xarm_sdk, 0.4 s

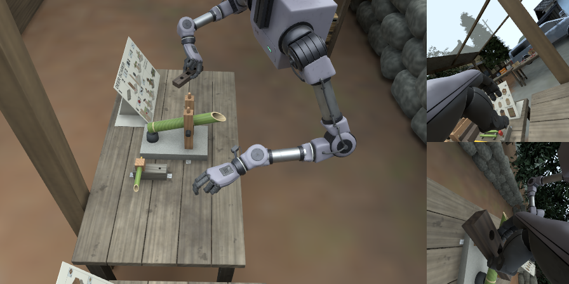R 303 -265 273, 46 30 -84, -55 84 0, 35, tips 14 19 124, 23 70 125, 5 70 125, -12 42 56, -28 40 51. L 439 399 307, 57 10 -82, -80 -14 -58, 42, tips 15 -19 125, 23 -75 125, 5 -76 125, -11 -40 66, -27 -38 59. Base. Camera 646 1003 1327, -23 -60 -76, -95 31 5
right.set_servo_cartesian([303.0, -265.2, 272.8, -179.8, 32.9, -146.7])
right.set_gripper_position(313)
right.move_thumb(14.1, 19.2, 124.4)
right.move_index(22.5, 69.5, 125.1)
right.move_middle(5.0, 69.5, 125.3)
right.move_ring(-11.7, 42.0, 55.9)
right.move_little(-27.6, 39.7, 51.0)
left.set_servo_cartesian([439.0, 398.8, 307.2, -144.8, -0.1, -80.2])
left.set_gripper_position(371)
left.move_thumb(14.6, -18.5, 124.7)
left.move_index(23.1, -75.4, 125.1)
left.move_middle(5.0, -75.5, 125.1)
left.move_ring(-11.3, -40.1, 65.6)
left.move_little(-27.1, -37.7, 59.0)
base.move(0.0, 0.0, 0.0)

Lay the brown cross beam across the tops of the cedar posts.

right.set_servo_cartesian([291.4, -224.4, 361.0, -180.6, 32.8, -130.7])
right.set_gripper_position(180)
right.move_thumb(19.7, 65.5, 105.4)
right.move_index(20.5, 46.6, 117.3)
right.move_middle(5.0, 45.5, 114.3)
right.move_ring(-11.6, 42.1, 55.8)
right.move_little(-27.4, 39.8, 50.9)
left.set_servo_cartesian([439.2, 399.0, 307.4, -144.8, -0.1, -80.2])
left.set_gripper_position(372)
left.move_thumb(14.5, -18.7, 124.7)
left.move_index(23.1, -75.3, 125.1)
left.move_ring(-11.5, -40.6, 65.5)
left.move_little(-27.4, -38.1, 59.4)
base.move(-0.1, -0.2, 0.0)
